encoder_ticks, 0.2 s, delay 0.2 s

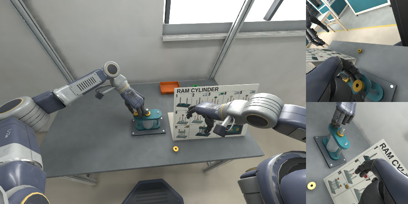R joints 92 102 -95 135 84 -42 18, 347 -221 201, 0 0 -100, 86 50 0, 76, tips 14 1 124, 23 93 126, 6 93 126, -10 40 66, -22 39 59. L joints 27 79 -86 72 115 -85 -82, 456 52 151, 0 -1 -100, 58 82 -1, 24, tips 16 -29 123, 23 -68 124, 6 -68 124, -10 -40 64, -22 -39 58. Torso joints 590. Base. Head -5 50. Camera 110 -7 647, 64 -6 -77, -9 -100 0
3092,3205,963,3584,3002,1568,2250,76,14,1,124,23,93,126,6,93,126,-10,40,66,-22,39,59,2357,2947,1071,2871,3358,1086,1111,24,16,-29,123,23,-68,124,6,-68,124,-10,-40,64,-22,-39,58,590,0,0,2048,1992,2616

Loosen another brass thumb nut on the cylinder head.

3095,3206,964,3586,3004,1568,2249,76,15,1,124,23,93,126,6,93,126,-10,40,66,-21,39,59,2255,2968,1071,2759,3367,938,893,6,17,-46,118,23,-60,123,6,-61,122,-10,-40,60,-21,-40,55,590,0,0,2048,1993,2616
